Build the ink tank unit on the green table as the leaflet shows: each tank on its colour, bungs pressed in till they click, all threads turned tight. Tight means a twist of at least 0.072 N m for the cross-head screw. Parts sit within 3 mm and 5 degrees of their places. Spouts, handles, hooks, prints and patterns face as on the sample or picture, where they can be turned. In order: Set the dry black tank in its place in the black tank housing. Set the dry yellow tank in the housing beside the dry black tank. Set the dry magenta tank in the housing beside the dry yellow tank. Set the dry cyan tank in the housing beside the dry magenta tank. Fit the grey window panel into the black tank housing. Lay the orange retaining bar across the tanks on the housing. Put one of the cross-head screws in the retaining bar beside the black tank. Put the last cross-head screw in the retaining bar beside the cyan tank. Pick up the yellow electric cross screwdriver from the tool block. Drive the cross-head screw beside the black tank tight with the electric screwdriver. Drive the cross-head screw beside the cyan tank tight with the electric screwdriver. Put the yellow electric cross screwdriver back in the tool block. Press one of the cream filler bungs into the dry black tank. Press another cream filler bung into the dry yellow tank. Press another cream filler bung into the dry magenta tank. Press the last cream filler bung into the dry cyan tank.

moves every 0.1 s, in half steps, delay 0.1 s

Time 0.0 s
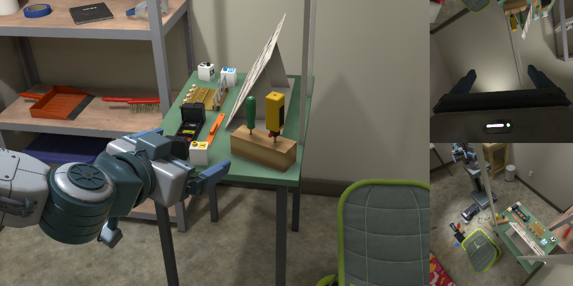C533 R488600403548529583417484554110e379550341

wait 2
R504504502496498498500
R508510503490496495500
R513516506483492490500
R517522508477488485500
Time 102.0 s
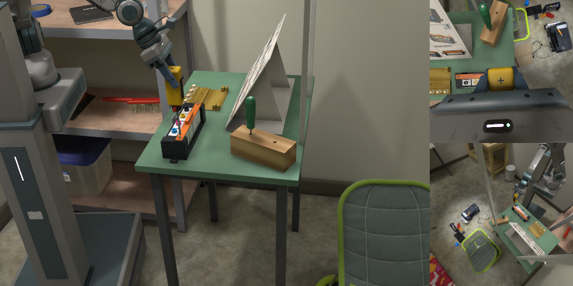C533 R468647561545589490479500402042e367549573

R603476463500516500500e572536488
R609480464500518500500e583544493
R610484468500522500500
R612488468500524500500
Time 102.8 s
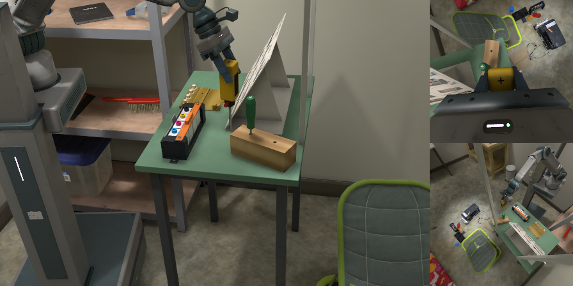C533 R510643549540589479454500411042e404575573

R596512488498516498500
R577516494498512498500
R563514499498510498500
R547518507498508498500
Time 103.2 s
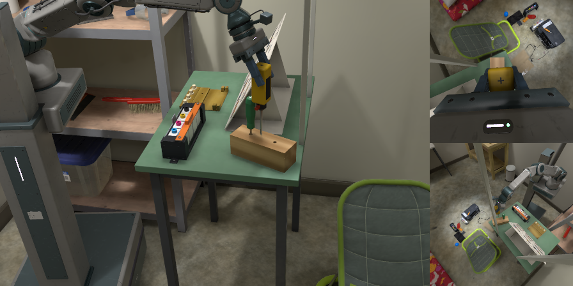C533 R530646548538589474443499418042e422597582

R535522514498506498500
R515512508
R504504502
hold
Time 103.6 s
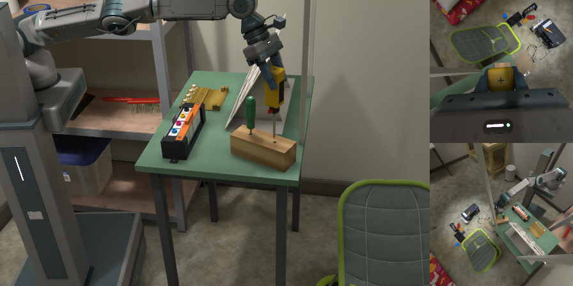C533 R535650550538588472441499419042e428606588

hold
hold
hold
R500506502500502500500
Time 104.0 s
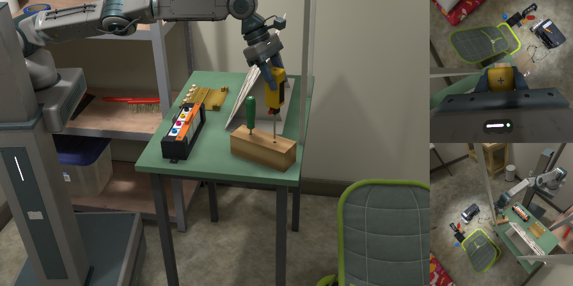C533 R535650549538588472441499419042e428606588

R500516502
R500524502
R498526500
R498536500
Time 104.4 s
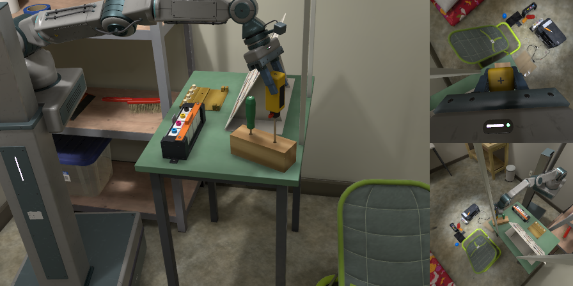C533 R535655550537588471441499420042e428606587

R500548500
R500554500
R498550500
R498536502
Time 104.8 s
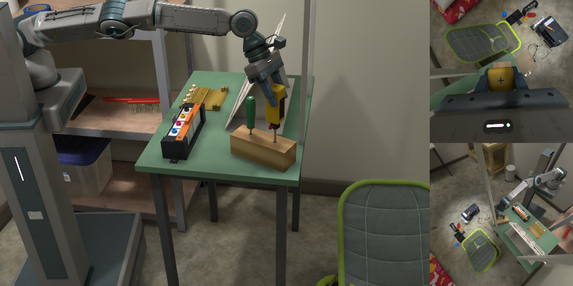C533 R535665549537588471441499420042e427608585

R498524502
R498510502
R498502500
hold
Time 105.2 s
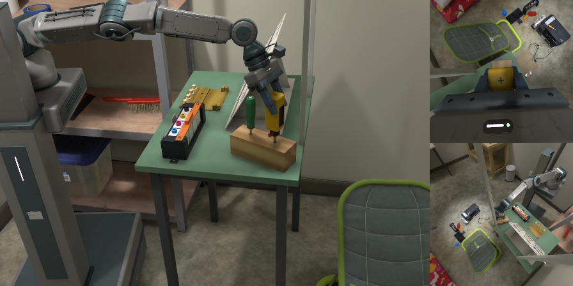C533 R535669550537588472441499420042e427609584

hold
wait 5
R498496500500500500516
hold
hold
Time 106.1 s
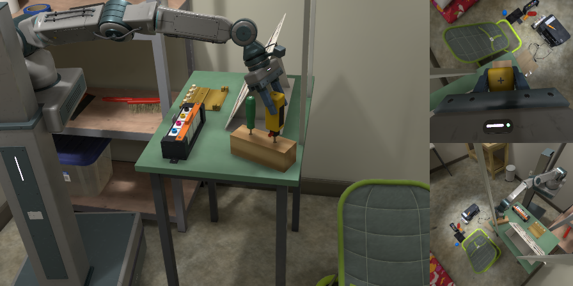C533 R535668549538588472441499420058e427609584

hold
hold
hold
hold
hold
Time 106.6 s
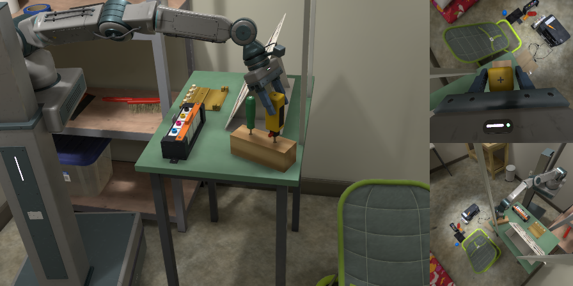C533 R535668549537588472441499420058e427609584

R500502500
hold
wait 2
R500484502
R500466502
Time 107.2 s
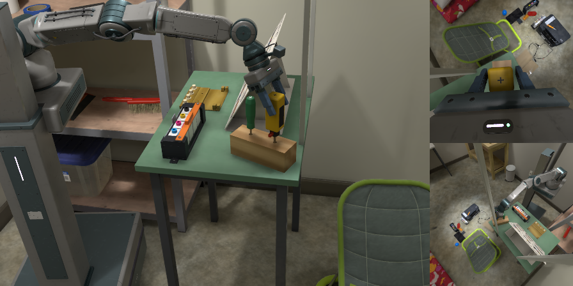C533 R535668549537588472441499420058e427609584

R500448502
R500444502
R500440504
R495442510500498500500
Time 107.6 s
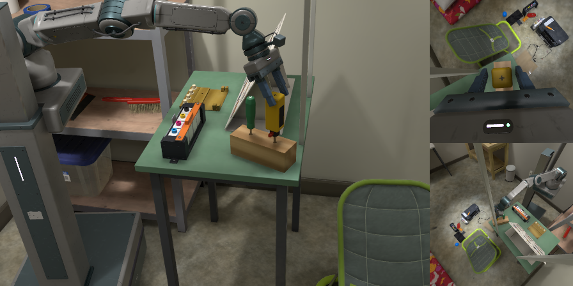C533 R535658550537588472441499419058e427606586

R485458529500494500500e475430491
R472480549500492500500e461406486
R465496567502490500500
R457506582502486500500
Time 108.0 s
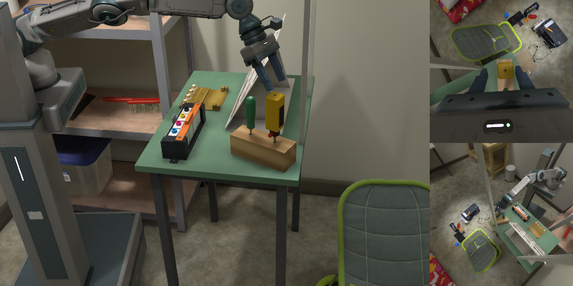C533 R530651559539588474445500417058e421590584

R452514593502482500500
R445522601502482500500
R446528603502480500497
R449530599502478500500
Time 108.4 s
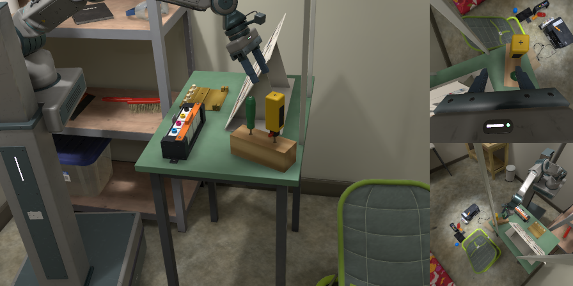C533 R520655578542588480456501410055e412575585

R449532599502476500495
R449532599502476500500
R449532599502476500496
R449534597502476498500
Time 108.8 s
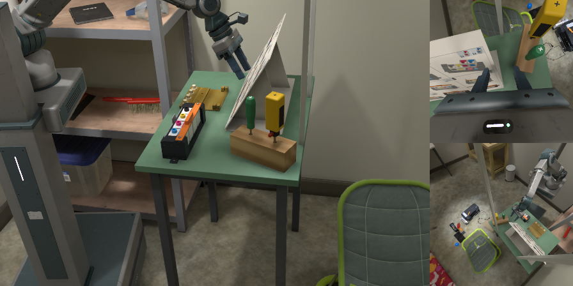C533 R510662598545588488471502404046e407567589

R449536597502476496495e490472539
R449536597500476496500e495474548
R451538599500474496496e498478554
R451540597500474496500
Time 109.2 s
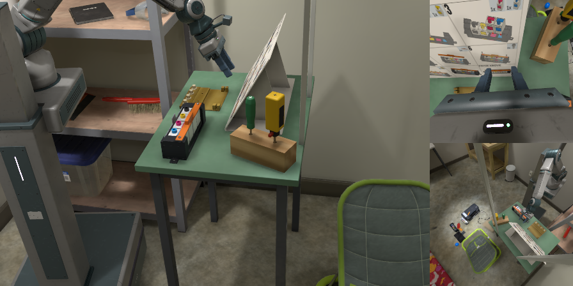C533 R499669618549587497488503401037e406562598

R454538589500476496495
R462530574500482496500
R472524557500486496500
R475522548500488496500
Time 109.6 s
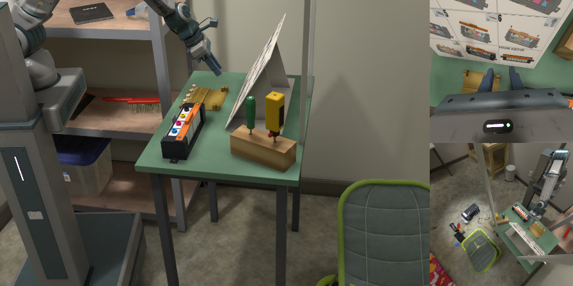C533 R491676633552585504502503400032e406559613

R472524551498488498496
R463532566498486496500
R460538574499482494500
R458540586501480492500e535540456
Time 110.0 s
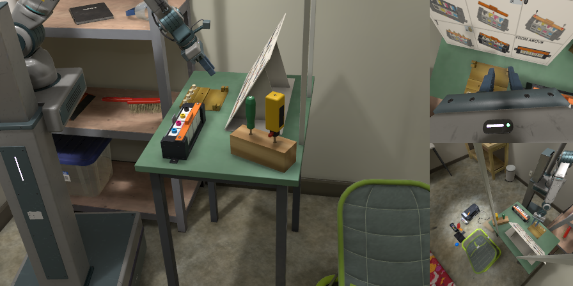C533 R484682645554584509513502401028e408561614

R455544594501480492500e539546474
R453550593499482492500e543552491
R454552588499482492500
R459554582499484494500
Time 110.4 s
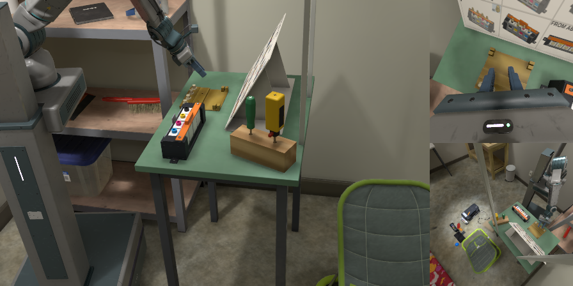C533 R476690662556581515524501403028e417571612

R464556570501488494500
R474548550500492496500
R485538527500494498500e525542507
R495520510e514524498
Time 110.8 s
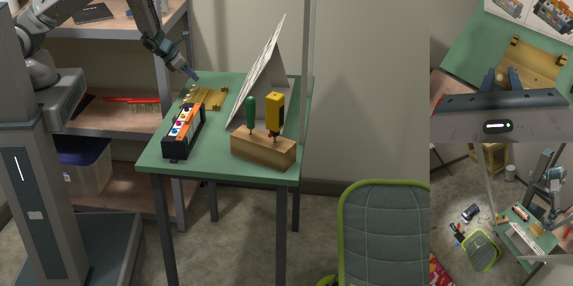C533 R470701675558579519532500405028e424581616

hold
hold
hold
R500512498
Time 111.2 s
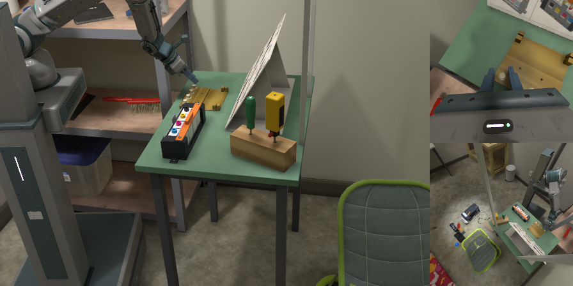C533 R469702675558579520533500406028e425583615

R500524498
R500530500
R500528500
hold
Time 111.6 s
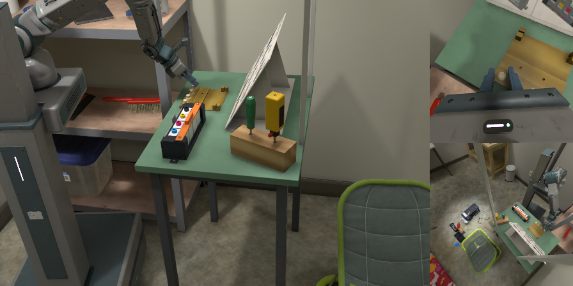C533 R469707675558579520533500406028e427588616

R500506500
R500500500
R498500500500500500479
hold
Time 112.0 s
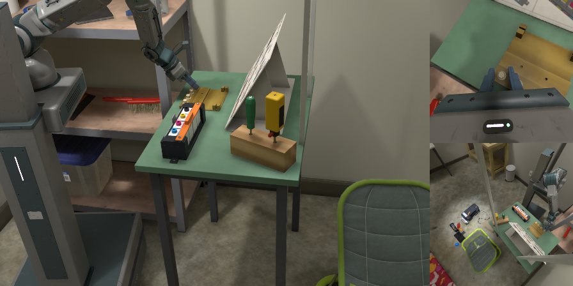C533 R469708675558579520533500406022e427588616

R500500500
hold
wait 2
R500486500
R500468498
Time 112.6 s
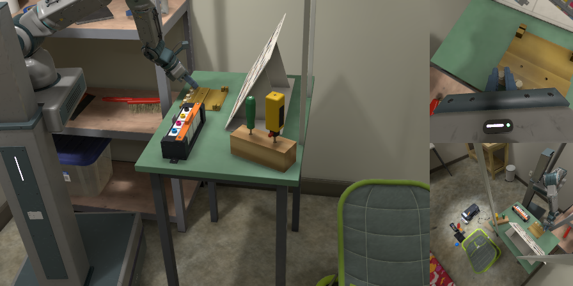C533 R469707675558579520533500406012e427588616

R498450486500502500500e475454487
R498440468500504500500e466444476
R499440439500508500500e460438461
R497444417500510500500e453438455
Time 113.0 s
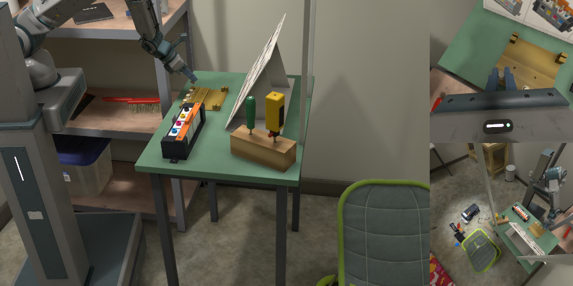C533 R469697669558579518530500405012e421577611

R495454403500512500500e452444446
R495460399500514502500e452452446
R495466397498516502500e453458449
R495470395498516500500
